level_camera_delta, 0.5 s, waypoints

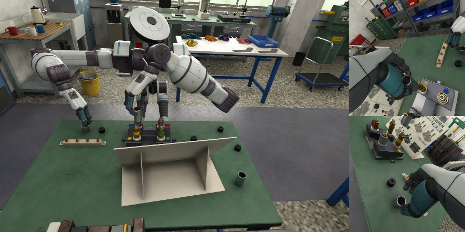R -437 640 814, 0 100 0, 69 0 -72, 44, tips 21 26 153, 34 90 155, 9 90 154. L -134 492 727, 0 100 1, 60 -1 80, 26, tips 22 -36 153, 34 -82 155, 9 -82 154. Base. Camera 717, 4 58 81, 100 -6 0

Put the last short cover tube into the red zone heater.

R501499500500500500499t500500500i500500500m500500500 L489514492499499501486t501484495i499508498m500509497 B500500500
